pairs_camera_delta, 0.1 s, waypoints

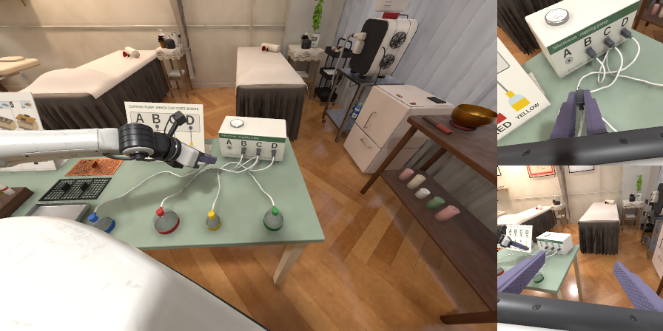R 456 91 92, -29 -45 85, 95 0 33, 128. L -136 -23 591, 39 12 91, 83 39 -40, 15. Base. Head 26 45. Camera 1283, 0 -71 -70

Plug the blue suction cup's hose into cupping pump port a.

R: position x=+0 y=+0 z=+0 | L: position x=+34 y=-15 z=+39 rotation rx=+0.7 ry=-14.0 rz=-13.9 grip=-15 | base forward=+0 left=+0 turn_left=+0.0 | head pan=-0.1 tilt=+0.0
